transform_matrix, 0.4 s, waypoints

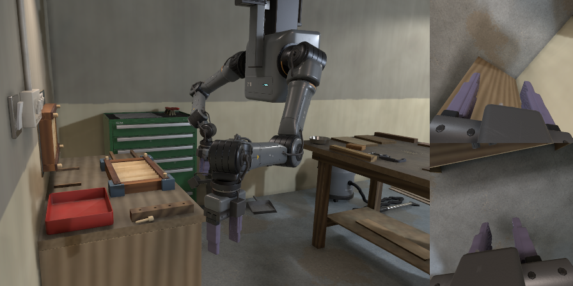R 228 -261 -1, 10 -3 -100, 4 -100 3, 35. L 479 556 79, 0 0 -100, 90 43 0, 66. Base. Camera 773 1197 458, -37 -91 -20, -93 38 2
right matrix: 0.995 0.036 0.095 0.228 0.039 -0.999 -0.029 -0.261 0.094 0.032 -0.995 -0.001; gripper: 0.035
left matrix: -0.434 0.901 0.002 0.479 0.901 0.434 -0.002 0.556 -0.002 0.001 -1.000 0.079; gripper: 0.066
base: 0.000 0.000 0.000

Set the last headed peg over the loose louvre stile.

right matrix: 0.995 0.036 0.095 0.227 0.039 -0.999 -0.028 -0.262 0.094 0.032 -0.995 -0.001
left matrix: -0.434 0.901 0.003 0.479 0.901 0.434 -0.001 0.555 -0.002 0.002 -1.000 0.078
base: -0.021 -0.067 -0.222
